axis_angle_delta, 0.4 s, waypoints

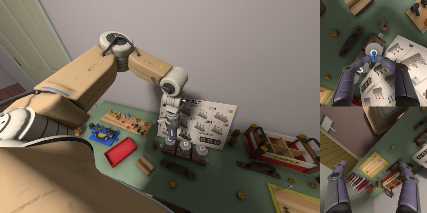R 283 -315 356, 0 0 -100, 50 87 0, 126, tips 0 -74 146, 0 74 147. L 366 196 147, -1 -2 -100, 54 84 -3, 11, tips 0 14 145, 0 -13 147. Base. Head 38 42. Camera 90 50 622, 59 45 -67, 61 -79 0

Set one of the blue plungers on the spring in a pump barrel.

right position: 0.0 0.0 0.0; rotation: -0.93 -0.35 -0.09 0.1; thumb: 0.0 0.0 0.0; index: 0.0 0.0 0.0
left position: 0.0 0.0 0.6; gripper: 1.7; thumb: 0.0 0.2 0.1; index: 0.0 -0.3 0.0
base: 0.0 0.0 0.0
